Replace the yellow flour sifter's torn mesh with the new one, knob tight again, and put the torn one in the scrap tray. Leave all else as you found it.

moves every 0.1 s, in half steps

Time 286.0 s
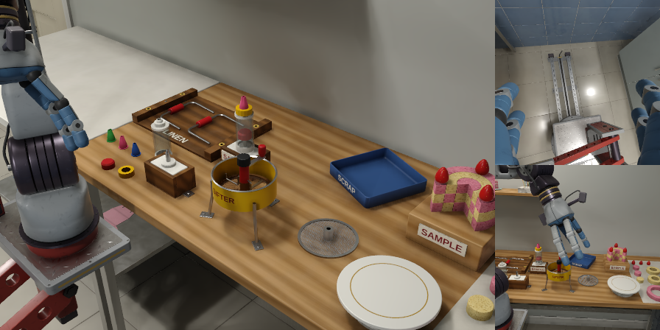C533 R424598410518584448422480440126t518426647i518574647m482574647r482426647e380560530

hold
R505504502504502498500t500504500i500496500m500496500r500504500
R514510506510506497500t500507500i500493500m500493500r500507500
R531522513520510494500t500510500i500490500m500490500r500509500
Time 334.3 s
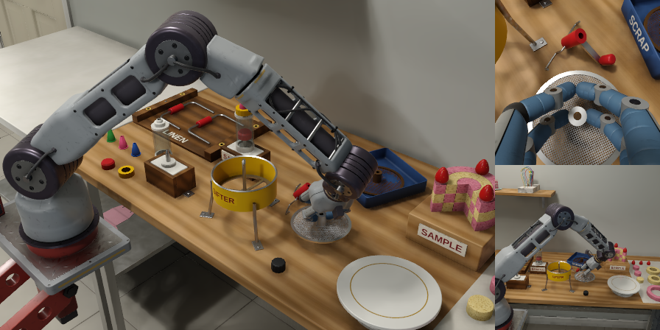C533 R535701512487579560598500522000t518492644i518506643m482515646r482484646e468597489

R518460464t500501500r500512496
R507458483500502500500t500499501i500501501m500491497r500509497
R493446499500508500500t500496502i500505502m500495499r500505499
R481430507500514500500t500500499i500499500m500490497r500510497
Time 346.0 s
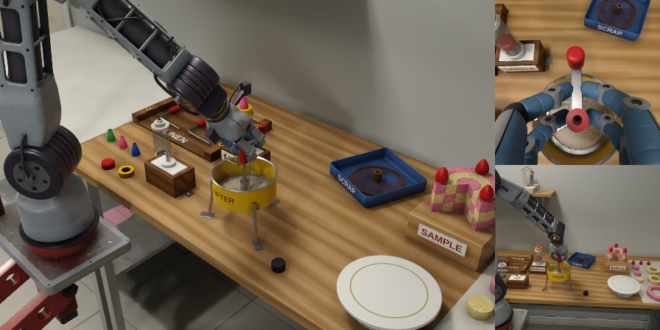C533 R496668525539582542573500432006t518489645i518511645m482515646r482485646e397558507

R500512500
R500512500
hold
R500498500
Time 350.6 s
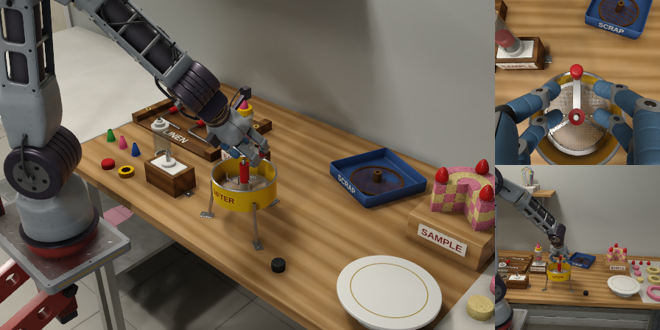C533 R496667524538582542575500434035t518474646i518525647m482526646r482474647e398558506

R516432465488456508500t500503500i500497500m500497500r500504500
R520450452485442510500t500505500i500495500m500495500r500505500
R522474446480434510500i500495500r500505500
R523500443478430509500t500501500i500499500m500499500r500501500
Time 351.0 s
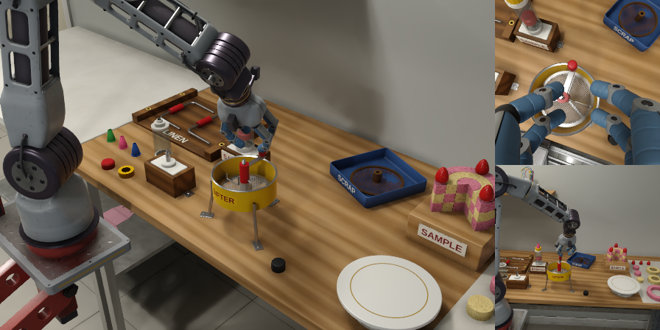C533 R499657515516589543594499466027t518479646i518522647m482523646r482478647e406559504

R524524441476426506500t500504499i500493498m500494498r500507498
R523546439477424503500t500501500i500499500m500499500r500501500
R523564439477424498500t500501500i500497500m500498500r500503500
R522580442475424495500i500502501r500498501
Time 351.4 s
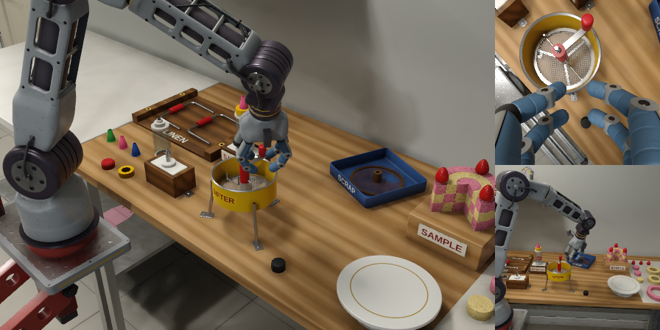C533 R503665502494595530598500519022t518480646i518519646m482520646r482481646e424564500

R522588442475424490500
R522592442478424487500
R519592441479424486500m500500501
R517590442480426483500
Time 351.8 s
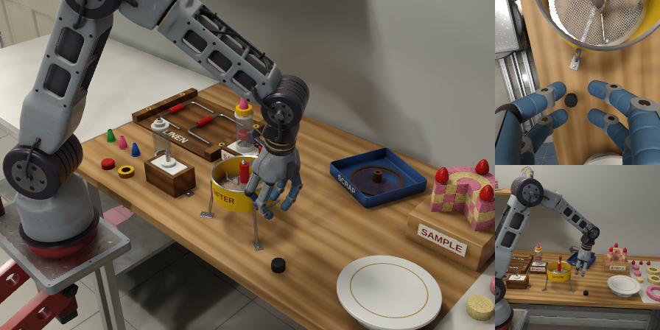C533 R508684489491599510574500568023t518480646i518520647m482520646r482480647e436569498

R514586448485436483500
R510578461490452485500
R506566477495470489500
R503548489497486495500
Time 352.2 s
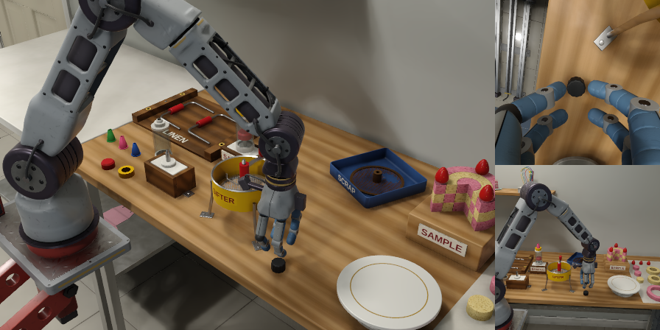C533 R511700481499600501544500590023t518480646i518520647m482520647r482480647e443574495

R501530497
R500514500499500498500
hold
hold
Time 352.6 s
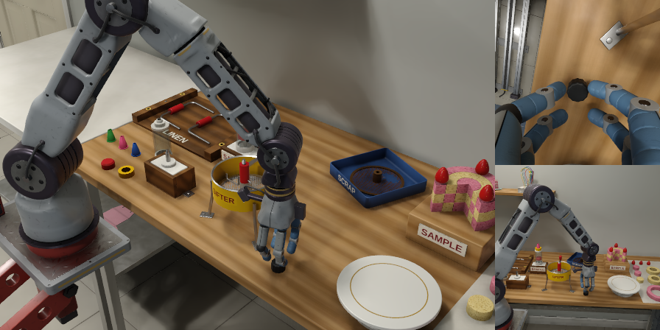C533 R511704480500600500542500591023t518480646i518520647m482520647r482480647e445575494

hold
R500518500t500502501i500497500m500496500r500504500
R500538500t500504501i500495500m500494500r500505500
R500544500t500505500i500495500m500494500r500505500
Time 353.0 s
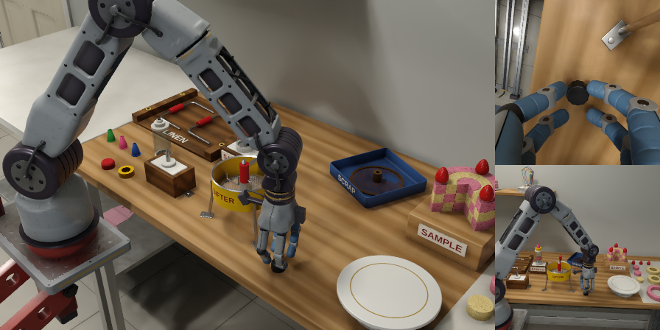C533 R511707480500600500543500590021t518481647i518519647m482518647r482482647e448577494

R498534501t500506500i500495500m500495500r500506500
R500520500t500503499i500496499m500496499r500504499
Rt500509497i500487495m500486495r500513495
R500500500t500501500i500498500m500499500r500501500
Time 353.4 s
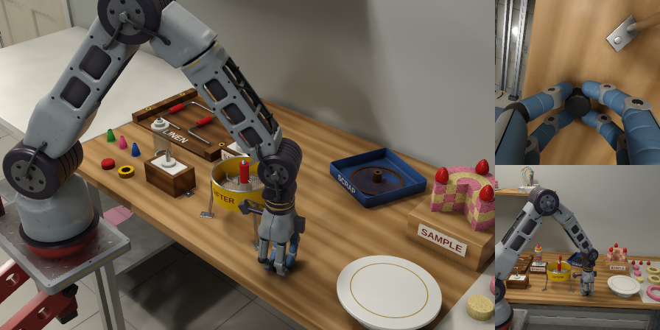C533 R511713480500600500543500590007t518488646i518511646m482510646r482489646e450579493

Rt500505499i500494498m500493498r500507498
Rt500509496i500488495m500488494r500514494
R500494500t500508496i500488495m500488494r500513494
R500484500t500504498i500493497m500493497r500508497
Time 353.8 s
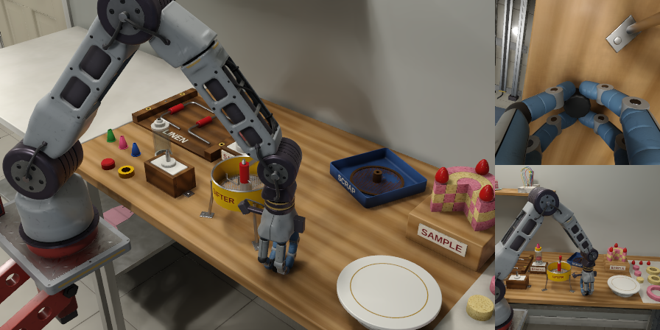C533 R511712480500600500543500590003t519491645i518510645m482507645r482493645e450579493

R499464503500494500500t500502499i500496498m500498499r500501499
R498444505500486500500t499500500i500499500m500501501r500499501
R496422513500466500500i500498499
R492408524500444500500i500497499
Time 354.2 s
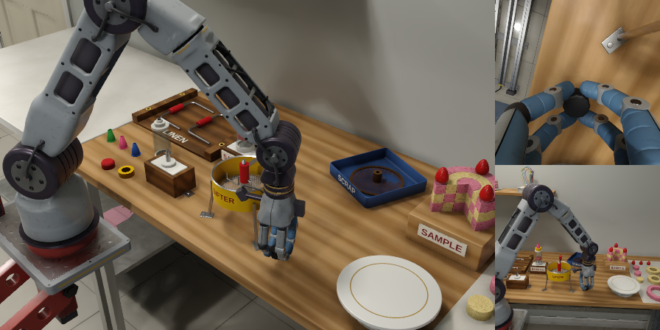C533 R511702481500600500532500595005t519489646i518511646m482508646r482491645e443574495

R486404534500428500500
R484410539500420500500
R482420548501418502500i500498500r500499500
R480426553501418502500t500501500i500499500m500501500
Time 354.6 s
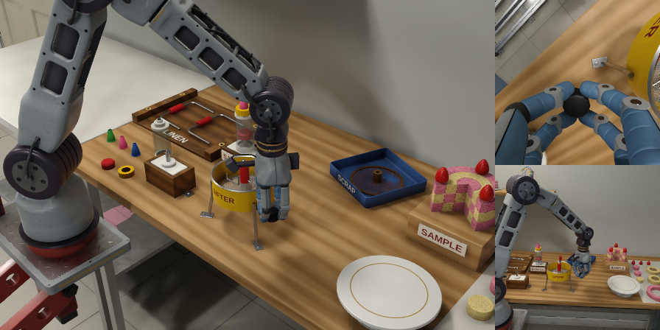C533 R507683489500600500478500598005t518489646i518511646m482508646r482491646e430566501

R475434562500416500500
R474442567502416499500m500502500r500499500
R471452575502418499500t499500499i500499499r500499500
R468460579501418502500t499500500
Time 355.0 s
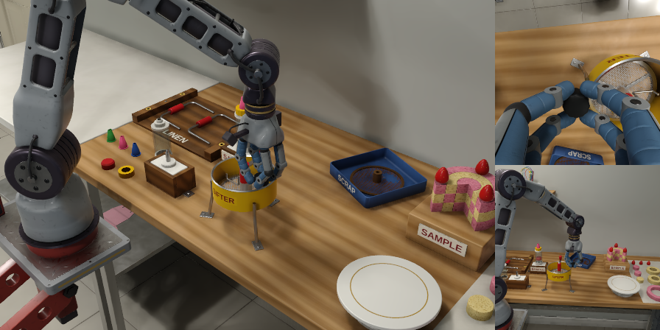C533 R501670503500600500427500568006t519489646i518511646m482510646r482490646e418562506

R466468583501422502500m500499500
R469476576501428502500t500503499i500495498m500495498r500504499
R475488562502444499500t500505498i500493498m500493498r500507498
R482500545502460499500m500494498
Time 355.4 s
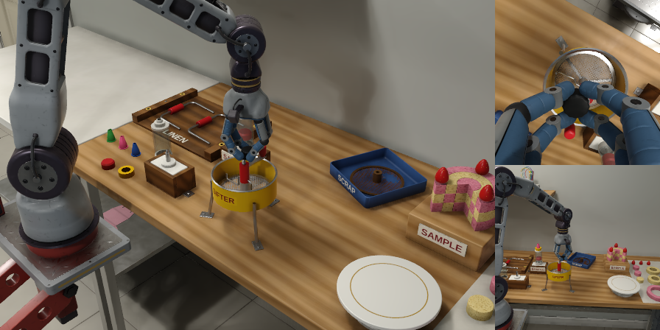C533 R495665519500600500403500524004t519490646i518510645m482508645r482491646e411560510

R489514526500476500500i500495498m500496498r500505498
R495522512500488500500t499503499i500496498m500497499r500503499
R498520505t499502500i501498499m500499500r501502500
Rt499501500m500500501r501501500
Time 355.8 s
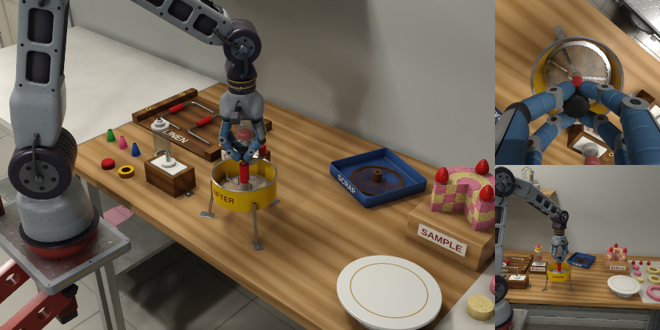C533 R493669522500600500401500512004t519490646i518510645m482508645r482491646e411560511

Ri501499500r501500500
Rt499500500i501499500r501500500
Ri501500500m500500499r501499500
R499504498m500501500
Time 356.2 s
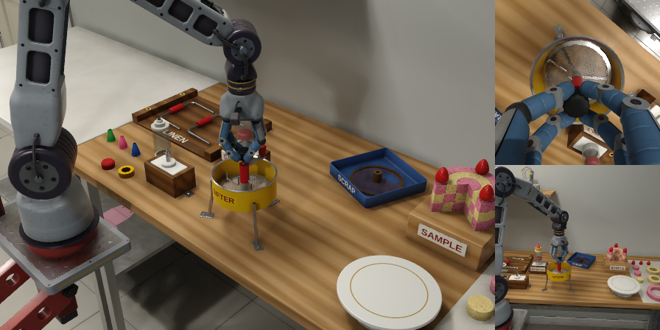C533 R493669522500600500401500513005t518490646i518511646m482508646r482490646e411560511

R499508498
R499512498
R500512500
R500512500
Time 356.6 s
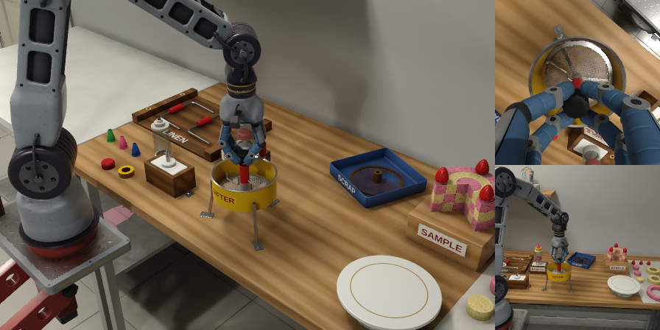C533 R493671522500600500401500513005t518490646i518511646m482509646r482490646e412560511

R500514500t500499500
R502510499
R502506499m500501500
hold
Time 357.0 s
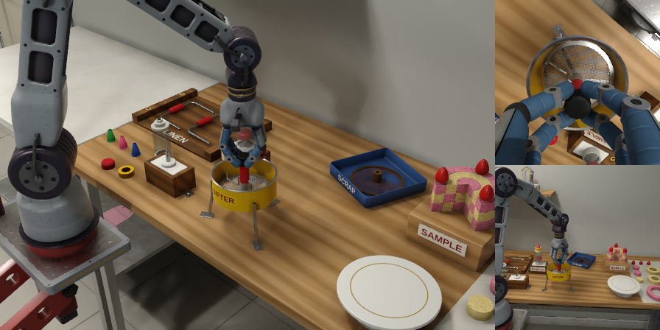C533 R493672522500600500401500513006t518489646i518511646m482510646r482490646e413560511

Rt500501500m500500499
Rt500502500i500498500m500498499r500501500
R500502500500520500500t500505499i500494498m500493498r500506498
R500502500500562500500t500508496i500488495m500487495r500512495
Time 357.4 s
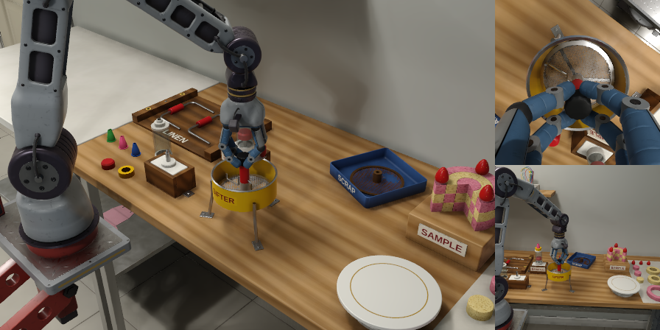C533 R493673522500600500403500523003t518491646i518510646m482509646r482492645e413560511

R500502500500598500500t500509496i500486494m500485494r500514494
R500500500499614503500t500507497i500489496m500488495r500510496
R500500500499616503500t500505498i500492497m500490496r500508497
R502500499498614501500i500493497m500492496r500507497
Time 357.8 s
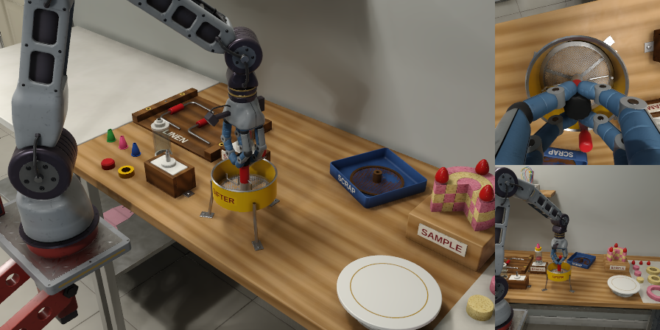C533 R493673522500600500448500586000t519492645i518508645m482507645r482493645e414561511

R499500498499614498500t500503499i500495498m500494498r500505498
R500500500500616500500i500496498m500495498r500504498
R500500500500616500500t500502499i500497499r500503499
R502500499498616501500t500502499m500496498r500503499
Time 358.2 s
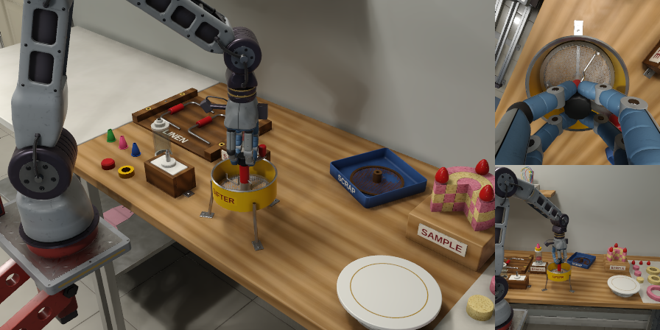C533 R493673522500600500527500596000t519492646i518508645m482508646r482493645e413560511

R500500500498614501500i500498499m500497499r500502499
R500500500500614500500t499501499i500498499
R500500500500616500500r500502499
R500500500500616500500r500503499
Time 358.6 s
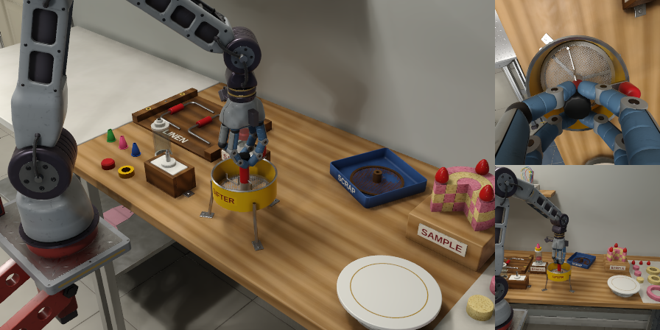C533 R493673522500600500589500546001t518491646i518508645m482508646r482492645e413560511

R502500499500616500500t500504499i500495498m500494498r500505498
R499500498500614500500t500505499i500493498m500493497r500507498
R500500500500614500500t500505498m500493497r500507497
R500500500500616500500t500504498i500495498m500494498r500506498
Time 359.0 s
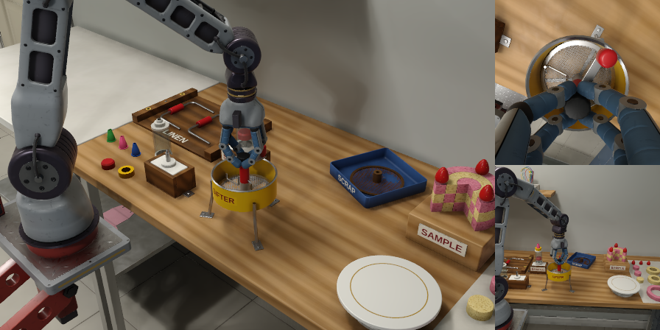C533 R493673522501600500594500466000t519492646i518507646m482507646r482493645e413560511

R500500500500616500500t500503499i500497499m500496499r500504499
R500500500500616500500t500502499i500498499m500498499r500502499
R500500500499614503500t500501500i500499500r500501500
R500502500499614503500i500499500m500499500
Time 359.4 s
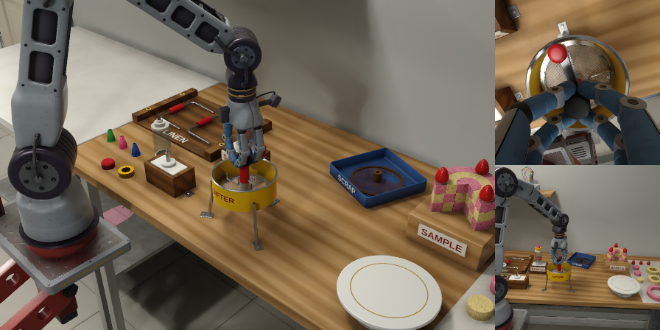C533 R493673522500600500540500408001t519491646i518508646m482508646r482492646e413560511

R502502499500616500500t499500500i500501500m500499500r500501500
R500500500499616498500m500501500r500501500
R500502500498616501500r500500499
R500502500498614501500r500499500
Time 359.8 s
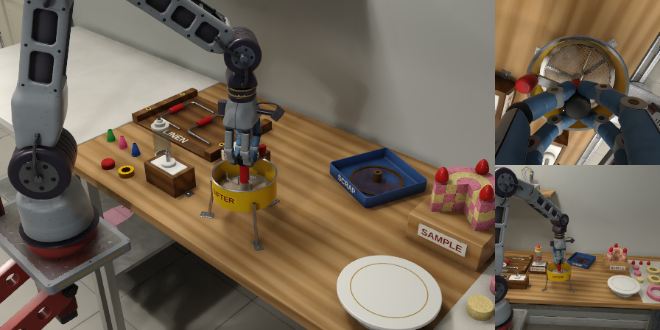C533 R493673522500600500459500409002t518491646i518509646m482509646r482492646e413560511

R502502499498614501500t500499500
R502500499500616500500t500496501i500504501m500504501r500496501
R502500499500574500500t500493501i500508501m500508501r500492501
R500500500500488500500t500492500i500509501m500509501r500490501
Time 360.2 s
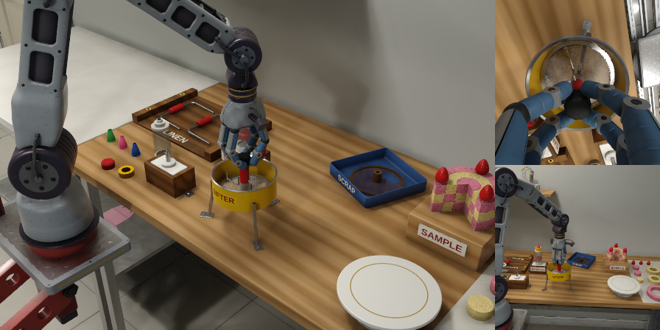C533 R493673522500600500414500448012t518486647i518513646m482513647r482488646e414561511

R500502500500418500500m500508500r500491500
R500500500500390500500m500504500r500495500
R500500500502386499500m500501500r500499500
R500500500502384499500
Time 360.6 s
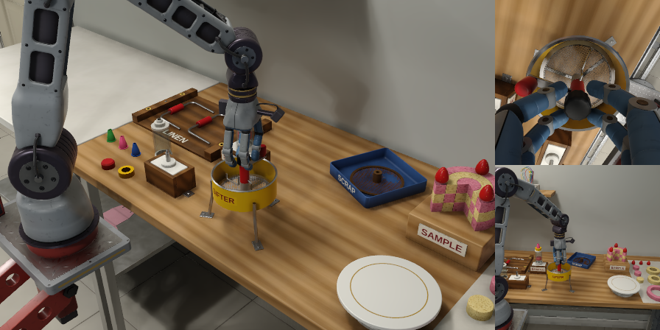C533 R493673522500600500474500403020t518482646i518518647m482518647r482481646e414561511

R499500498502384499500
R500498500500384500500
R500498500500386500500
R500500500502386499500
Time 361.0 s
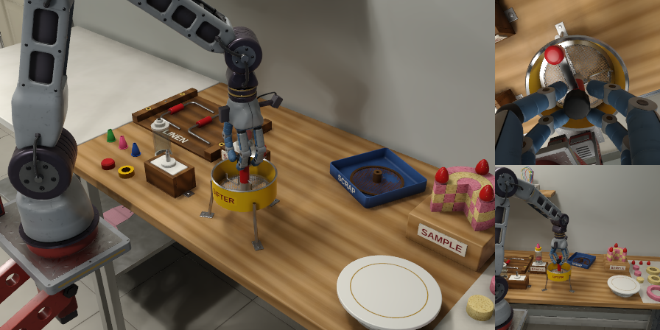C533 R493673522500600500553500415020t518482646i518518647m482518647r482482646e414561511

R500500500502386499500
R500500500502384499500
R500498500500384500500
R500498500500386500500
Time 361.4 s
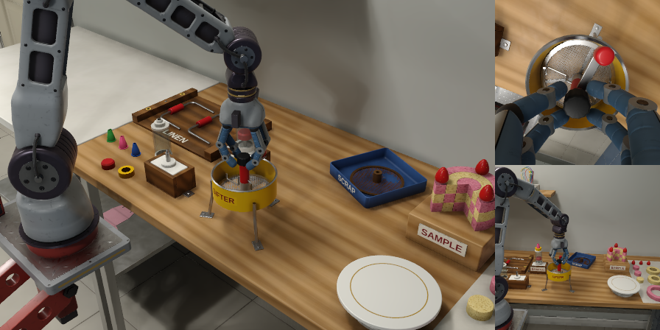C533 R493673522500600500598500481020t518482646i518518647m482518647r482482646e413560511

R500500500500386500500
R500500500502384499500
R500500500502384499500
R500498500500386500500
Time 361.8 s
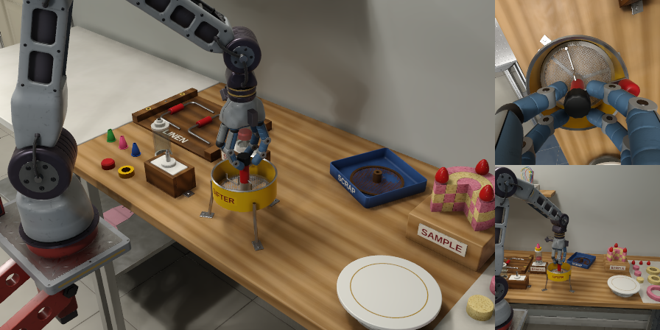C533 R493673522500600500581499559020t518482646i518518647m482518647r482482646e413560511

R500500500500386500500
R500500500500384500500
R500500500500384500500
R500498500500386500500
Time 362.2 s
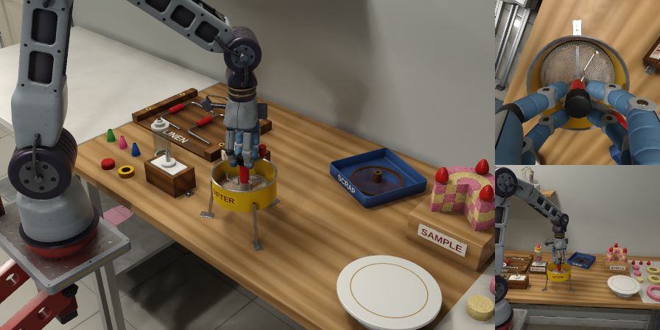C533 R493672522500600500512500599020t518482646i518518647m482518647r482482646e413560511

R500498500500386500500
R500500500502386499500
R500500500502384499500
R500500500500384500500
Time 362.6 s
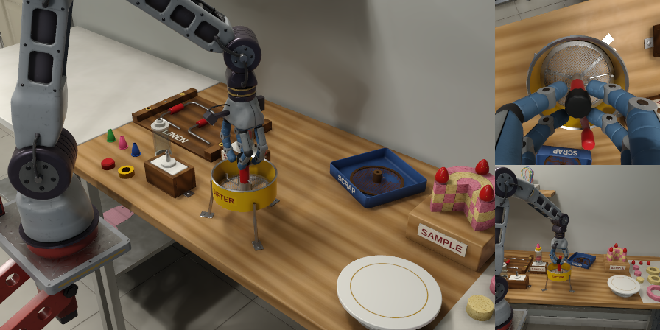C533 R493672522500600500435500576020t518482646i518518647m482518647r482482646e413560511

R500498500500386500500t500503500i500496500m500496500r500503500
R500500500500386500500t500505500i500495500m500495500r500505500
R500500500500406500500i500495500m500494500
R500500500500448500500t500505500i500494500m500494500r500505500
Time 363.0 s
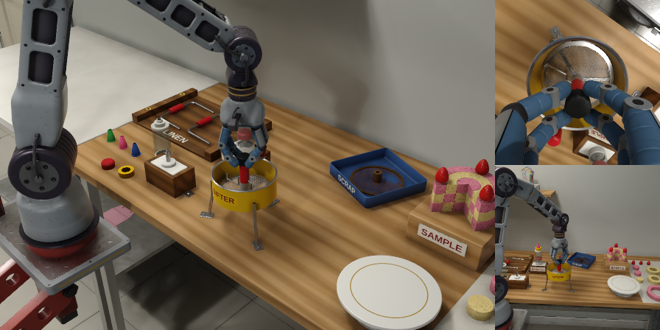C533 R493672522500600500401500515011t518486646i518513647m482513647r482486646e413560511

R500500500t500501500i500497499m500497499r500502500
Rt500508497i500488495m500488495r500512496
R500500500500500500500t500514493i500479489m500478489r500521490
Rt500509496i500487494m500485493r500514494
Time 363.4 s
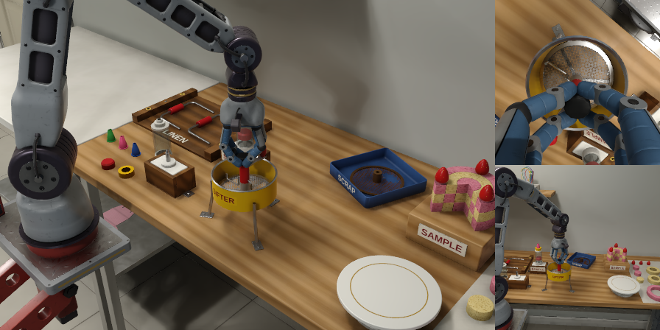C533 R493673522500600500401500513000t519493644i518506644m482507645r482492645e413560511

Rt500505498i500490496m500489495r500510495
R502496499500522500500m500490496r500509496
R502498499500564500500i500491496
R502498499500598500500i500490496r500510496
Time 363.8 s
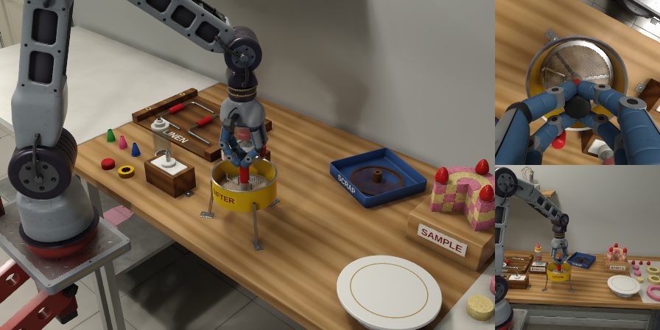C533 R493673522500600500408500540000t519492645i518507645m482508645r482492645e413560511

R500498500500614500500t500506498m500488495
R500498500498616501500
R502498499498616501500t500505498i500491496m500489496
R502498499498616501500i500492497m500491497r500508497
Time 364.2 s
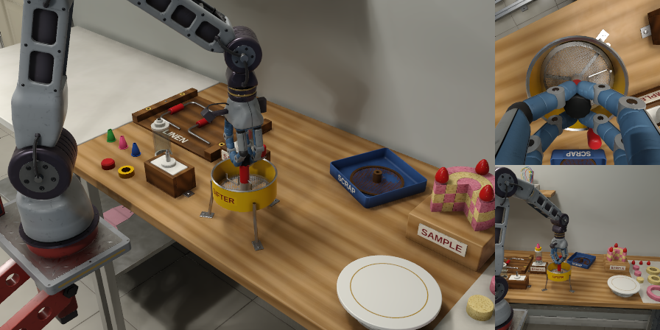C533 R493673522500600500457500590000t519493645i518507645m482507646r482493645e413560511

R502498499500616500500t499503499i500494498m500494497r500506498
R500498500500614500500t499502500i500496499m500495498r500504499
R502498499500614500500t499501500i500497499m500497499r500503499
R502500499498616501500t500501500i500499499m500498499r500502499
